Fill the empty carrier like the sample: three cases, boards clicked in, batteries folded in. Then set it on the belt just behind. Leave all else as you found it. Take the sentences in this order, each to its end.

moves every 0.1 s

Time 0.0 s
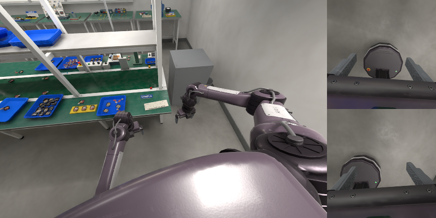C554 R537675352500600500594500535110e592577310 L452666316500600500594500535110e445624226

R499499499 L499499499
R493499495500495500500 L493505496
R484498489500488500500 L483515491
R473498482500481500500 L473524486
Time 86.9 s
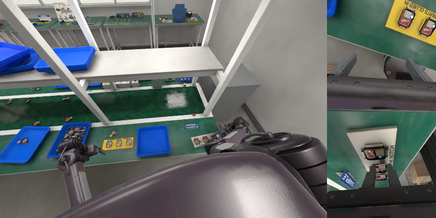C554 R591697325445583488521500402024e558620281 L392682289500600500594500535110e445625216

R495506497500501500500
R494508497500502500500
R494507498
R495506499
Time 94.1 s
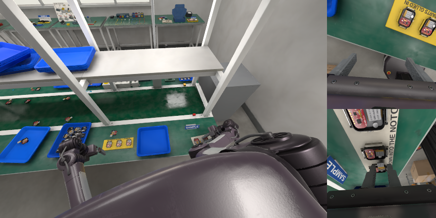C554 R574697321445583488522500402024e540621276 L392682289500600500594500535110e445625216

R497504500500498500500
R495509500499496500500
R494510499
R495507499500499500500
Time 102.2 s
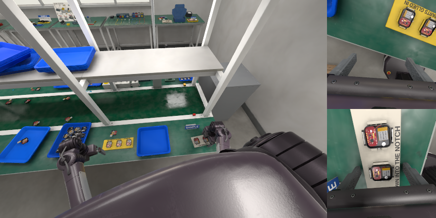C554 R582705326500600500521500402094e555624244 L392682289500600500594500535110e445625216

hold
hold
hold
hold
hold
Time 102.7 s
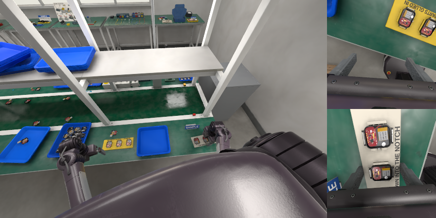C554 R582705326500600500521500402080e555624245 L392682289500600500594500535110e445625216

hold
hold
R500487499500500500495
R499474500
R497466501
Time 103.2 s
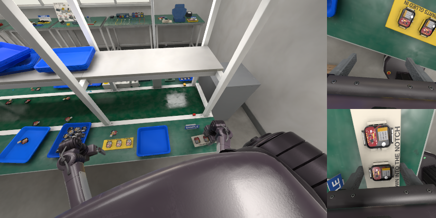C554 R581700326500600500521500402080e553624244 L392682289500600500594500535110e445625216

R493465501500501500500
R485471505500502500500
R476478509500502500500
R466487512500502500500
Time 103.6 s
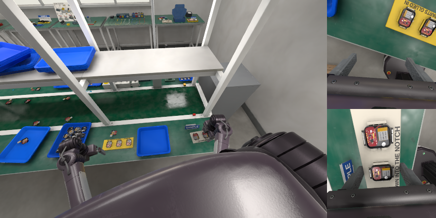C554 R575688328500600500519500402080e547624244 L392682289500600500594500535110e445625216

R460495514500502500500
R457498515500502500500
R456498516501503500500
R456498516501503500500
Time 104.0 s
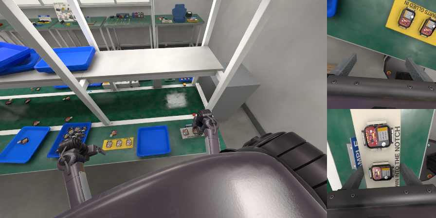C554 R559687334500600499516499401080e550624246 L392682289500600500594500535110e445625216

R456499515500502500500
R456499515500502500500
R458498516501502500500
R465498512501502501500
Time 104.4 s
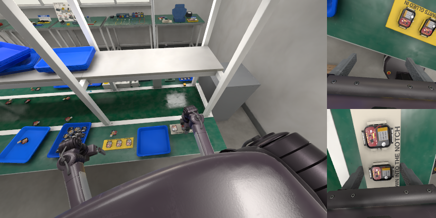C554 R537687342501600500512500401080e552625253 L392682289500600500594500535110e445625216

R474498509
R486498504500501500500
hold
hold
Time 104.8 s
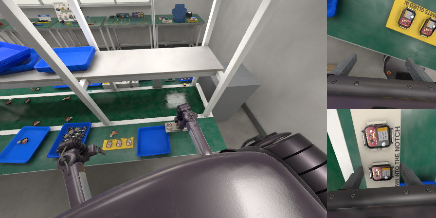C554 R530687345501600500510500400080e551625257 L392682289500600500594500535110e446625215

hold
hold
B503499500
B513497500
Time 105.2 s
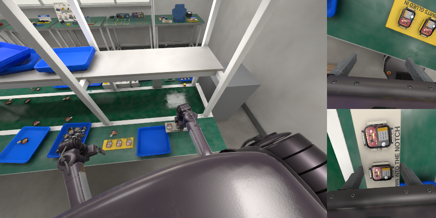C554 R530687345500600500510500400080e551625257 L392682289500600500594500535110e446625216

B526494500
B536491500
B539490500
B537490499
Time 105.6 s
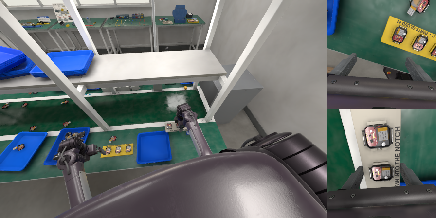C554 R530687346500600500510500400080e551625261 L392682290500600500594500535110e445625219

R501498498 B528493499
B515496500
hold
hold
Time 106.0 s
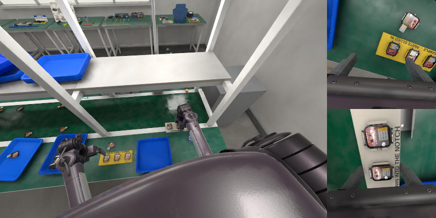C554 R531687343500600499510499400080e551625254 L393682287500600499594500535110e446625213

hold
hold
hold
hold
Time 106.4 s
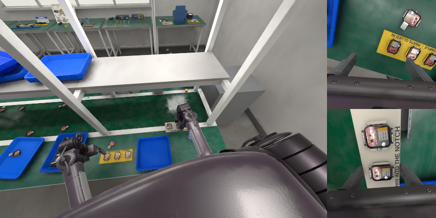C554 R530687345500600500510500400080e551625257 L392682289500600500594500535110e445625216

hold
hold
hold
hold
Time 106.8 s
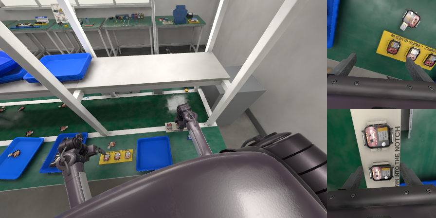C554 R530687345500600500510500400080e551625257 L392682289500600500594500535110e446625216

R499507514
R497516528
R496519536
R496517538
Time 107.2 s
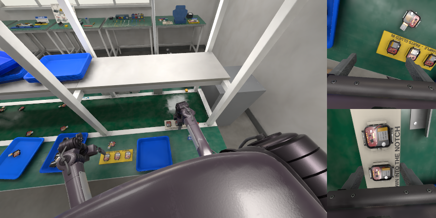C554 R529693355501600499510499400080e549624268 L392682289500600500594500535110e446625216

R497512538
R497508536
R497507533
R497508528
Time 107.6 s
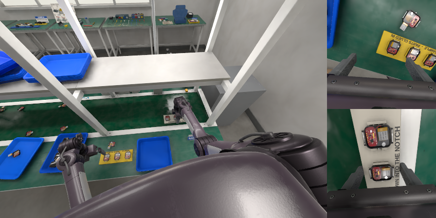C554 R528699371501600499510499400080e546618286 L392682289500600500594500535110e446625215

R498511517
R499513505
R500510499
R501506498
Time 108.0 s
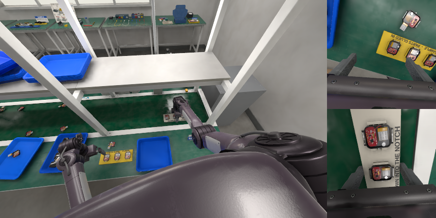C554 R527705375501600499510499400080e545613294 L392682288500600500594500535110e446625215

hold
hold
R500499499
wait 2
R500500499500500500516
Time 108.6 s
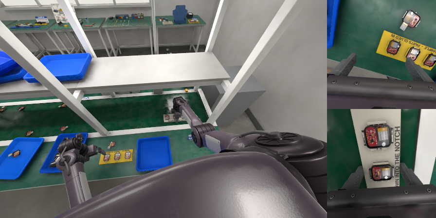C554 R527706376501600500510500400080e544612295 L392682289500600500594500535110e446625215

hold
hold
hold
hold
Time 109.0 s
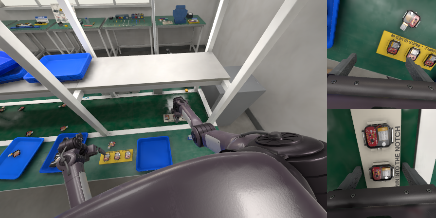C554 R527706376500600500510500400095e544612296 L392682289500600500594500535110e446625215

hold
R500497498
R500484498
R501472495
